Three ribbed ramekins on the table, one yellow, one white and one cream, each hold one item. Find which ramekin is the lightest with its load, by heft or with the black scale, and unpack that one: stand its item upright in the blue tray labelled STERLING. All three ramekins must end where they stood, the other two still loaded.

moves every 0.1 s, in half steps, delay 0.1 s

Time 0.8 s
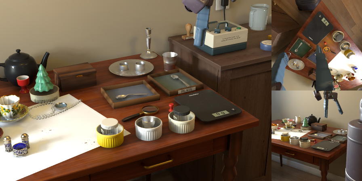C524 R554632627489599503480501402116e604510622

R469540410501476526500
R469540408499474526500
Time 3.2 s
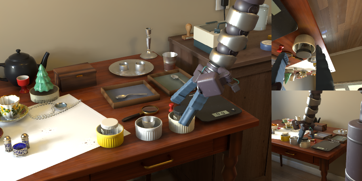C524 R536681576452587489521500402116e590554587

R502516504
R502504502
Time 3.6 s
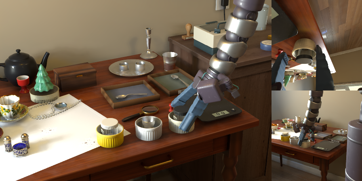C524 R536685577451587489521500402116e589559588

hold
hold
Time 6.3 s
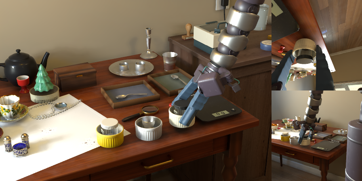C524 R537680577451587489521500402091e590554588

hold
hold
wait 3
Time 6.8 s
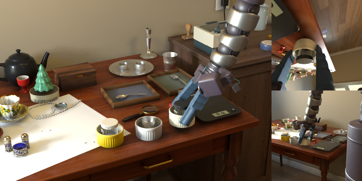C524 R537680577451587489521500402091e591554588

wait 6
R502504502
R502516502
R502518502
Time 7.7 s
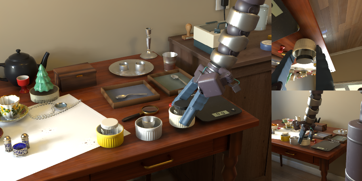C524 R537681577451587489521500402091e590555588

R502512502
R502504502
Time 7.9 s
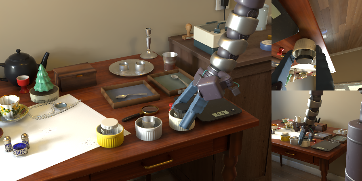C524 R537683577451587489521500402091e590557588

R502502502500500500524
hold
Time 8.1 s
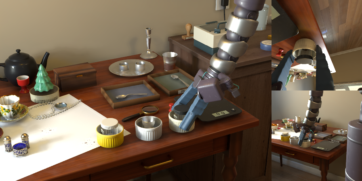C524 R536684577451586489521500402091e589559588

hold
hold
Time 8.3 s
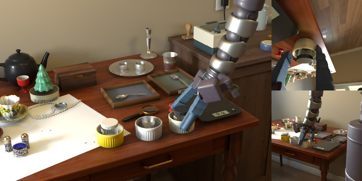C524 R536685577451587489521500402112e589559588

hold
hold
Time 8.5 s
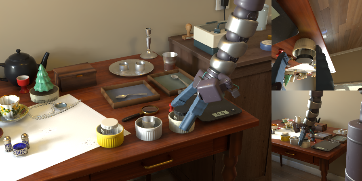C524 R536685577451587489521500402116e589559588

R504480496
R504460492
R498438492
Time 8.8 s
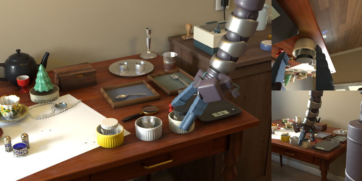C524 R537684577451587489521500402116e590558587

R488426493
R465434486500498498500
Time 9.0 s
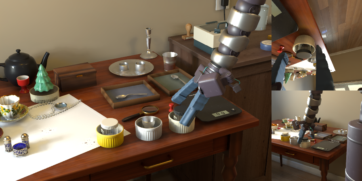C524 R536677576451586489521500402116e591552587

R443452477500498496500
R424474470502498494500
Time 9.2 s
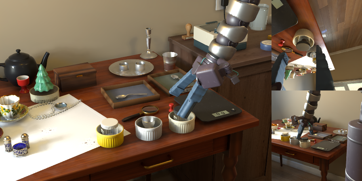C524 R533670575451587489522500402116e592546587

R414486465502498496500
R422494466500498498500
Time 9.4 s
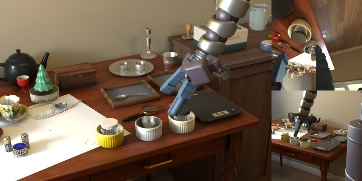C524 R524668571454588489522500403116e589546586

R438494473500498500500
R459494484
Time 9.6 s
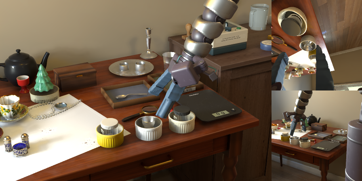C524 R516668567456589489523500403115e584549585

R479496491
hold
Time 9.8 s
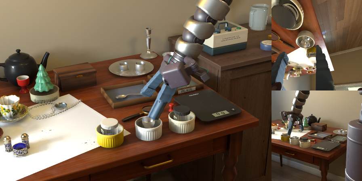C524 R510667565456589489524500403116e582551583

hold
R502496502
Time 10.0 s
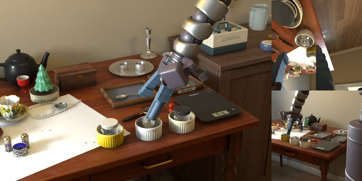C524 R509667564455589489524500403116e582552583

hold
R502500502
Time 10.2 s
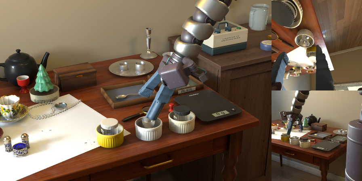C524 R509667565455589489524500403116e582552583

R502512502
R500528504
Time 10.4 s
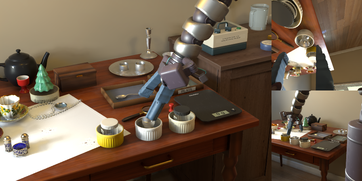C524 R509668565455589489524500403116e582552583

R500548506
R500560508
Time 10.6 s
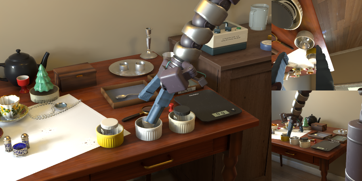C524 R509672565455589489524500403116e581555583

R500554508
R498538506
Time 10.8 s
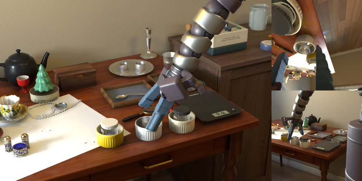C524 R509680566456589489524500403116e579561583

R500522506
R502514504
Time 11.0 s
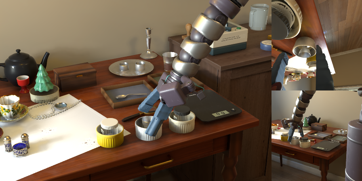C524 R509684566455589489524500403116e579565583

hold
hold
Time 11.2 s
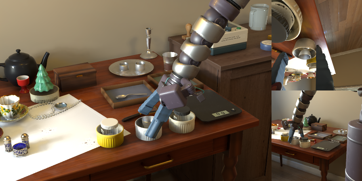C524 R509685567455589489524500403116e578567583

hold
R502496502500500500463
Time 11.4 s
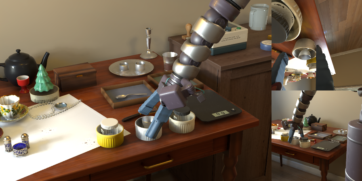C524 R509685567455589489524500403116e578567583

hold
hold
